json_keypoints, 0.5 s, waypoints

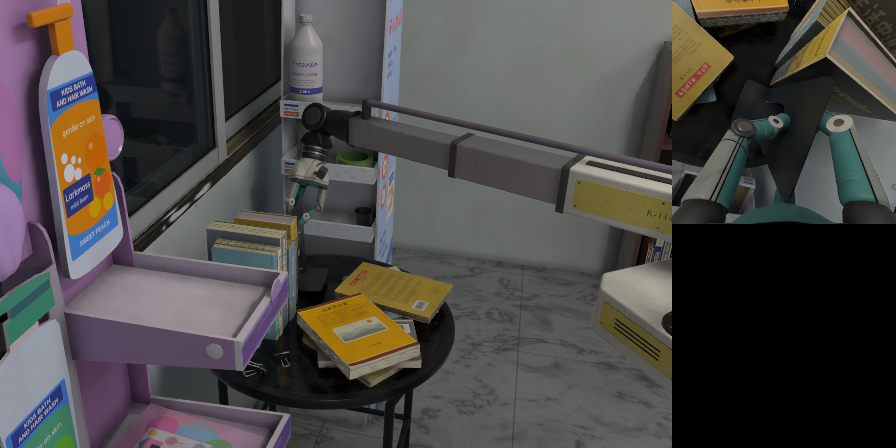R 738 546 175, -36 35 -86, 58 81 8, 10, tips 0 0 143, 15 12 147, -16 12 147. Camera -711 1054 915, 83 -34 -44, -38 -93 1
{"arm": {"points": [781.7, 504.3, 279.0, 729.3, 534.0, 174.2, 746.6, 558.2, 176.6], "thumb": [0.0, -0.2, 143.5], "index": [15.1, 11.5, 147.1], "middle": [-15.7, 11.6, 146.9]}}

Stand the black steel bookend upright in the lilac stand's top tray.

{"arm": {"points": [783.3, 503.3, 407.2, 729.3, 534.5, 303.5, 746.7, 558.7, 306.1], "thumb": [0.0, 15.6, 132.2], "index": [12.0, -2.8, 142.3], "middle": [-9.7, -3.0, 141.2]}}
